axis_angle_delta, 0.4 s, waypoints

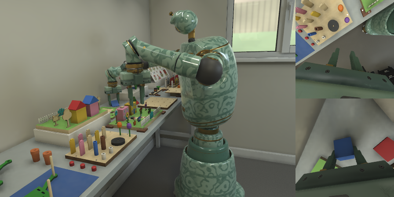R 578 -290 8, 1 0 -100, -94 -34 -1, 49. L 453 380 187, 0 1 -100, -97 -26 0, 34. Base. Camera 499 1231 420, -10 -96 -25, -99 12 -5

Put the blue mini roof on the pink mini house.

right position: -0.3 1.0 5.6; rotation: 0.08 0.06 -0.99 0.9; gripper: 3.9
left position: 0.0 0.0 0.0; rotation: -0.58 0.39 0.72 0.7
base: 0.0 -0.1 0.1
